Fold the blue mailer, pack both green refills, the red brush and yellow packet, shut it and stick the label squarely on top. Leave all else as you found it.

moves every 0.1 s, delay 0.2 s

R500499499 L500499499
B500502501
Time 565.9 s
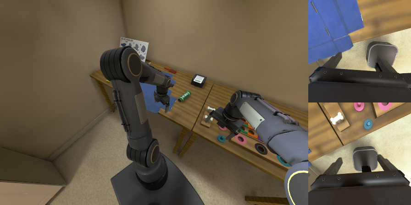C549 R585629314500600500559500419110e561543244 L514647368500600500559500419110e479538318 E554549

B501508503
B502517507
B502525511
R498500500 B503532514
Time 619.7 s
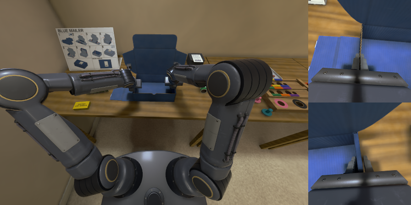C553 R536632385513588546599490492024e547540294 L470626380502580560600500497002e418547294 E500553

R501509502505500500500
R501500502505499502500
R500493502505497505500
R498488502505495508500
R498490500
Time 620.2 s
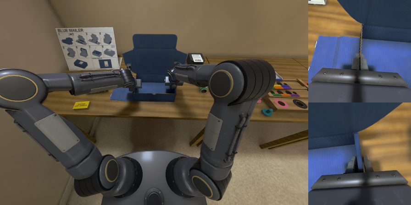C553 R535631385511588546599492492024e549539293 L470626379502580560600500497002e418547293 E500553

R499494499502498503500
hold
hold
R500499500501500500476 L500501499499500500540
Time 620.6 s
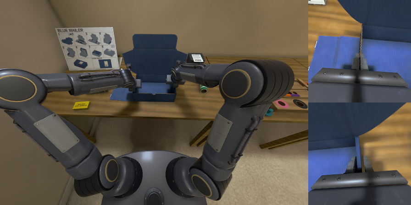C553 R535628385502587550600500497024e554538291 L470626379502580560600500497002e418547293 E500553

L501501500499500500540
R500499499 L501500500499500500540
L500496498499500500540
L500480490499500500540
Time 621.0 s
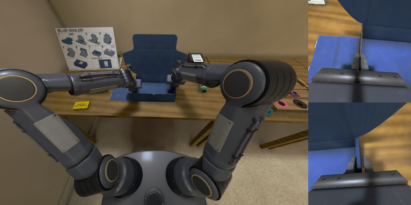C553 R535628385501586550600500497024e554538291 L470627379502580559600500497010e418547293 E500553

L499464482500500500540
L499455477
L498455477
L495461479
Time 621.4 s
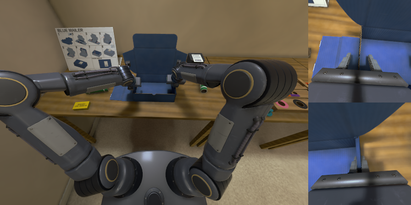C553 R535628385501586550600500497009e554538290 L470619375502581559600500497060e418544287 E500553

R502499501 L492470482
R511495507 L488491491
R522491514 L485513500
R530493519 L484524499
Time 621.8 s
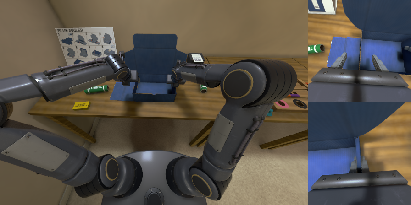C553 R535628385501586550600500497009e555538291 L467602366502581559600500497079e418538272 E500553

R534495520 L483524493
R535495520 L482522488
R532491518 L481521487
R520479511500501501500 L482521486
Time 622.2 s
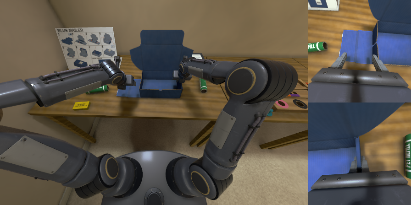C553 R547625393502587550600500497009e560540294 L461610365502581559600500497079e418538268 E500553

R508470504 L483521488
R501478500 L490519499e493504509
R500493500 L497518511
L500519517
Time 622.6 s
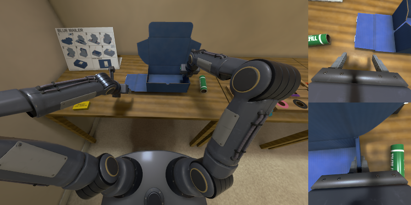C553 R556617399502587550600500497009e565541295 L453619360502581559600500497079e418536263 E500553

R500499499 L501518518
L501518517
L501517516
L500506510
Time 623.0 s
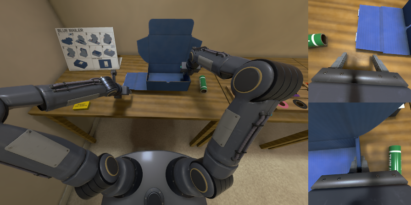C553 R556616399502587550600500496009e565541295 L452628366502581559600500497079e414541274 E500553

R500500499 L500493502
R500502499 L502478499
R500506499 L506470499
R500512499 L513472500498503496500
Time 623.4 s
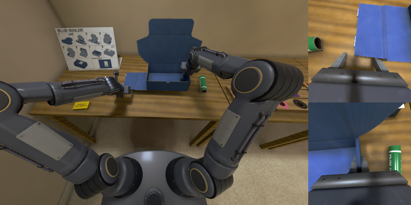C553 R556616399502587550600500496009e565541295 L452631371502581559600500497079e413543280 E500553

R499517499 L519479502495506492500
R498520499 L523481505493509487500
R498518499 L526480508492510484500e481518517
R500514498 L530476514491510482500e481524527
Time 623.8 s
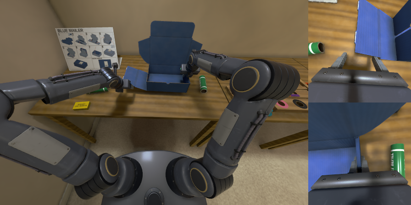C553 R556621399501587550600502495009e565542297 L457620371508583556600495493079e413542277 E500553

R501511499 L532474520491509483500e487525535
R500506499 L532478523494506487500e498522538
R500503499 L532483525497504491500e506519537
R500502499 L529489523499500498500e516512532
